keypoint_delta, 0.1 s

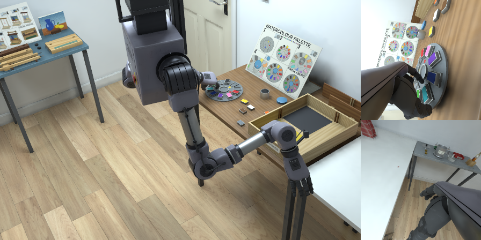R 371 1178 1103, 18 94 29, 25 24 -94, 96, tips 15 -12 123, 26 105 124, 5 106 125, -16 106 122, -40 102 103. L 66 1276 1933, 3 83 56, -99 11 -10, 34, tips 15 -12 124, 23 -79 126, 5 -44 70, -11 -40 62, -27 -38 56. Base. Camera 1307, -5 61 79, 100 8 0

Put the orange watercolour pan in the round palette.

R500500500t500500500i500500500m500500500r500500500l500500500 L503485493503499504512497499t500499500i501498500m500500502r500500502l500500502
